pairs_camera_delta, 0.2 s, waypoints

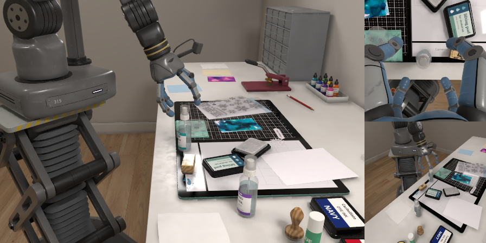R 1 -50 813, 42 83 37, -61 56 -56, 83, tips 0 -49 124, 47 0 124, 0 47 124, -47 0 124. Camera 408, -1 -92 -38

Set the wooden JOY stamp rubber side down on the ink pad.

position x=-6 y=+20 z=-39 rotation rx=+0.7 ry=+3.5 rz=-1.2 grip=+16 thumb thumb_x=+0 thumb_y=-7 thumb_z=-1 index index_x=+9 index_y=+0 index_z=-1 middle middle_x=+0 middle_y=+9 middle_z=-1 ring ring_x=-9 ring_y=+0 ring_z=-1
